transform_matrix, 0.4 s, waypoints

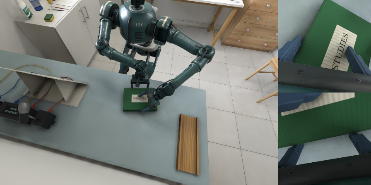R 395 204 17, 10 4 -99, 44 -90 1, 100. L 507 272 39, 35 -59 -73, -78 -61 12, 97. Base. Camera 838 395 790, -46 -20 -87, -43 90 2
right matrix: 0.893 0.438 0.100 0.395 0.436 -0.899 0.043 0.204 0.109 0.006 -0.994 0.017; gripper: 0.100
left matrix: 0.514 -0.781 0.355 0.507 -0.527 -0.614 -0.588 0.272 0.677 0.115 -0.727 0.039; gripper: 0.097
base: 0.000 0.000 0.000

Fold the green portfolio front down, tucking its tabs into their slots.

right matrix: 0.898 0.427 0.107 0.393 0.424 -0.904 0.054 0.203 0.120 -0.003 -0.993 0.020
left matrix: 0.531 -0.784 0.323 0.505 -0.538 -0.606 -0.587 0.270 0.655 0.138 -0.743 0.030; gripper: 0.095
base: 0.000 0.000 -0.001
